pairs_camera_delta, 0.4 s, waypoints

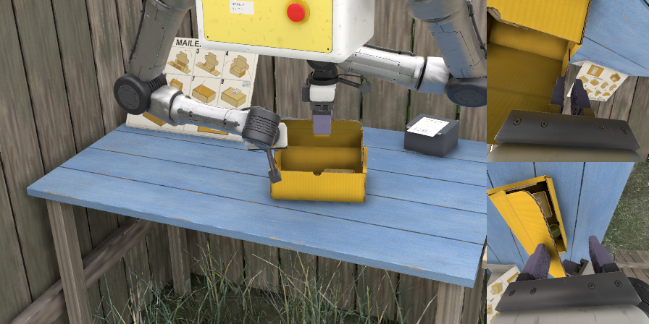R 187 -92 1640, 5 90 44, -17 44 -88, 66. L 67 -46 1721, 16 17 97, -99 5 15, 14. Base. Camera 871, -5 -90 -44

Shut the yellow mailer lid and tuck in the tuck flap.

R: position x=-2 y=+0 z=+1 rotation rx=+0.0 ry=+0.0 rz=+0.1 grip=-1 | L: position x=-45 y=-31 z=+42 rotation rx=-6.1 ry=+12.7 rz=+18.7 grip=-8
